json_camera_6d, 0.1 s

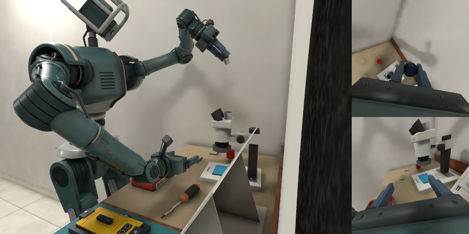R 28 143 763, 54 -6 84, 84 7 -54, 90. L 194 -247 849, 74 67 7, 23 -15 -96, 30. Base. Camera 418, -2 -98 -18
{"right": {"position": [0.028, 0.143, 0.763], "rotation": [0.027, -0.996, -0.085, 0.842, 0.069, -0.535], "gripper": 0.090}, "left": {"position": [0.194, -0.247, 0.849], "rotation": [0.630, -0.730, 0.263, 0.226, -0.151, -0.962], "gripper": 0.030}, "base": [0.000, 0.000, 0.000]}

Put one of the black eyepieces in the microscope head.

{"right": {"position": [0.028, 0.143, 0.763], "rotation": [0.027, -0.996, -0.085, 0.842, 0.069, -0.535], "gripper": 0.090}, "left": {"position": [0.177, -0.196, 0.864], "rotation": [0.636, -0.726, 0.261, 0.228, -0.147, -0.963], "gripper": 0.000}, "base": [0.000, 0.000, 0.000]}
